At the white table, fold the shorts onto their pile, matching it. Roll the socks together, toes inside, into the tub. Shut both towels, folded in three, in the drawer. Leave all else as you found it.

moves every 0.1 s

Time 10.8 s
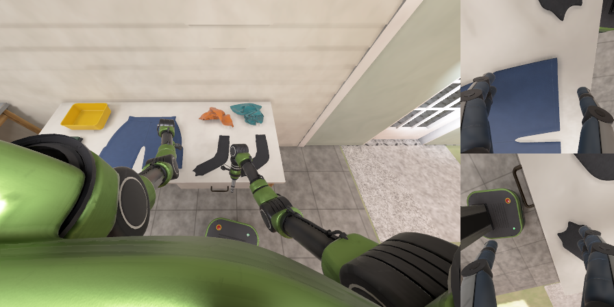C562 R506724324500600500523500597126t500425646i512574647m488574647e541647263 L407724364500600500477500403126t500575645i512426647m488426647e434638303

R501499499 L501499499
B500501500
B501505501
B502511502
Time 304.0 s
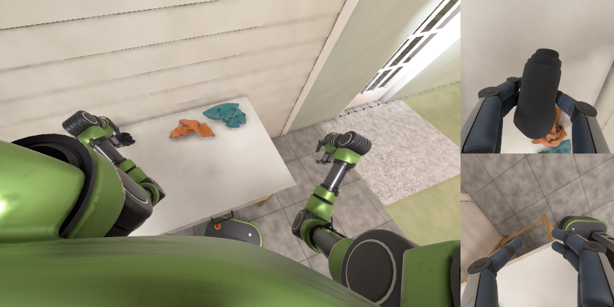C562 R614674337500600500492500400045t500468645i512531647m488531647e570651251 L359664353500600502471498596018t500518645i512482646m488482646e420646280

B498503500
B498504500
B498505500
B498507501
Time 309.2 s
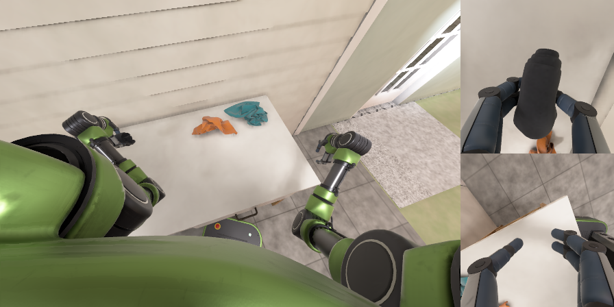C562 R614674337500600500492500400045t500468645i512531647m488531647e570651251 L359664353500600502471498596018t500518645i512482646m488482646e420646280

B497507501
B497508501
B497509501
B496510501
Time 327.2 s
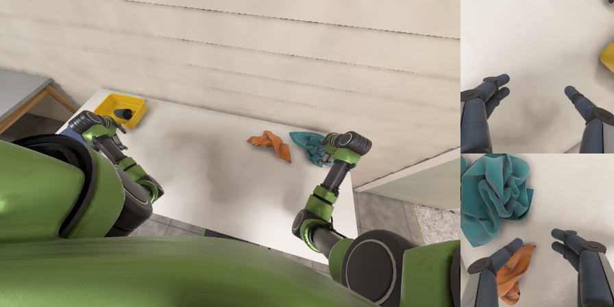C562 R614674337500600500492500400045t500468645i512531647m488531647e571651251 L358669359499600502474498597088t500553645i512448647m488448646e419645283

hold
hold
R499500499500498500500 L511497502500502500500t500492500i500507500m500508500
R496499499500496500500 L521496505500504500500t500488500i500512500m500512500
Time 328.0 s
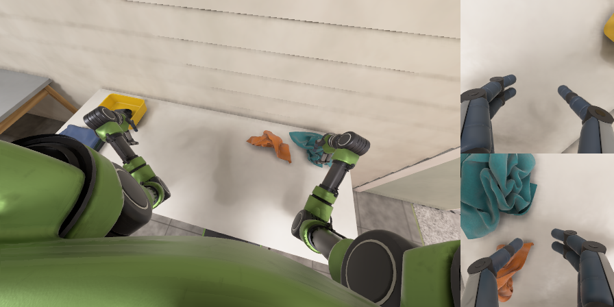C562 R610674338500600501503501400045t500468645i512531647m488531647e570651251 L375666364499600503484497599064t500540646i512460647m488460646e425647282

R489502500501488501500 L561491516501511500500t500491499i500507499m500507500
R488502500501488501500 L561491516501511500500t500500499i500501500m500501500
R489502500501488500500 L561493515501511500500t500501500
R489502500501488500500 L561492515501511500500m500499500
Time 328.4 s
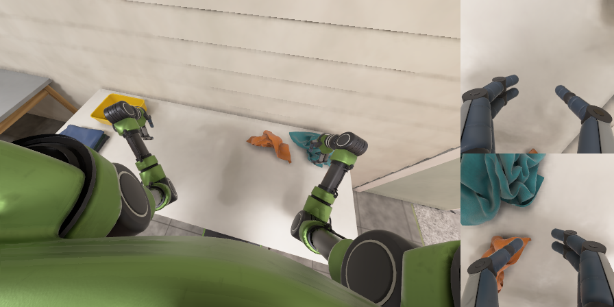C562 R607675338500600501516502401045t500468645i512531647m488531647e569651250 L393664369499600504496496600058t500538645i512462647m488462646e432649282

R490502500501487500500 L561493514501511499500
R490502500501487501500 L562493514501511499500
R490503501501487501500 L562494514501512499500
R490503501501487501500 L562494513501512500500
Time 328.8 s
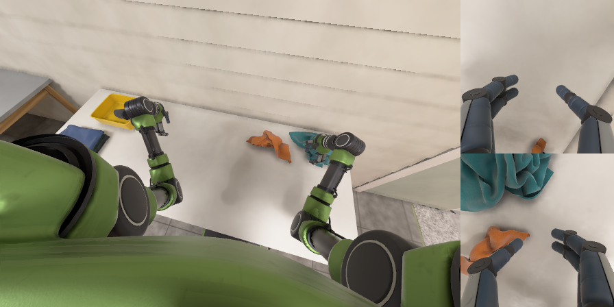C562 R603676339499600503532503405045t500468645i512531647m488531647e568651250 L416662375500600505510495599060t500539645i512462647m488462646e437649282

R490503501501487501500 L562494513501512500500
R490503500501486501500 L562495512502512500500
R490504500501486500500 L562496512502513499500
R490504500501486500500 L562497511501513499500
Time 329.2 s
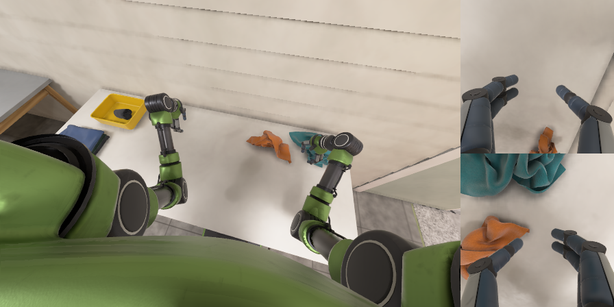C562 R599677339498600503547504412045t500468645i512531647m488531647e568651250 L437660379500600507525493597060t500539645i512462647m488462646e442649284

R491505501501486500500 L562497510501513499500
R491505501501486501500 L562498510501513500500
R492505501501486501500 L563498509502512500500
R492505501501487501500 L563499508502511500500
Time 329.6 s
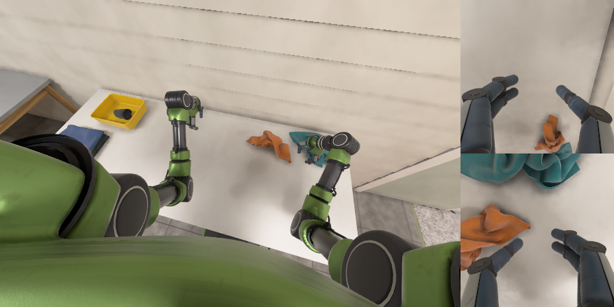C562 R596679340497600504560505420045t500468645i512531647m488531647e568651251 L458660383501600508538492592060t500539645i512462647m488462646e448648286

R492505501501488501500 L563500507502509500500
R492506501501489501500 L562501507502509500500
R493507501501489501500 L562502507502508500500
R493508501500489501500 L562503507502508500500
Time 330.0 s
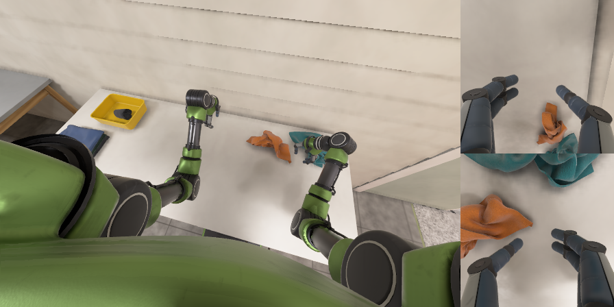C562 R594681340496600504569506428045t500468645i512531647m488531647e569651252 L476660385501600509547491588060t500539645i512462647m488462646e454647289

R493508501500488501500 L563503507502508500500
R493509501501488501500 L563504506502509500500
R493511501501488501500 L563505505502509500500
R493512501501488501500 L562506504502509500500
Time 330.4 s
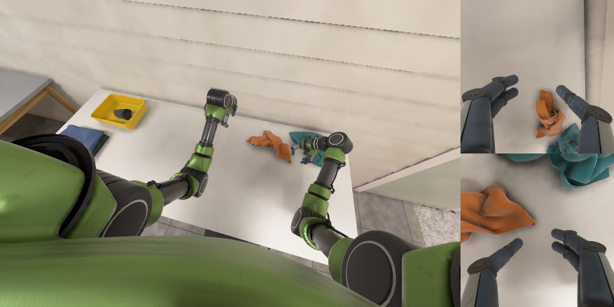C562 R591685341494600504579507440045t500468645i512531647m488531647e569650253 L500662388501599511556490582060t500539645i512462647m488462646e461645292

R494512501501488501500 L562508504502509500500
R494513501501487501500 L562509503502509500500
R494514501501487501500 L562510502503510500500
R495514501501487501500 L560511501503510500500
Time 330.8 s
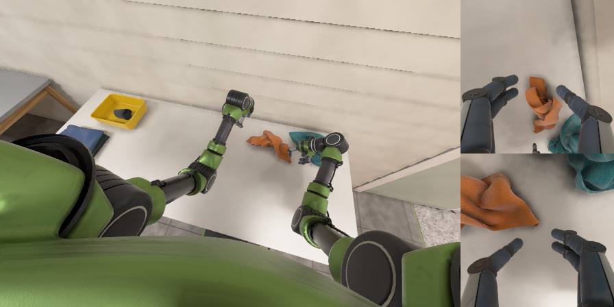C562 R589690341492600504587509452045t500468645i512531647m488531647e569650255 L521666389502599513565489575060t500539645i512462647m488462646e469641296

R496512501501489501500 L551510500502508500500
R497509501500491501500 L539508499502506500500
R498506500 L523505498501504499500
R498502499500497500500
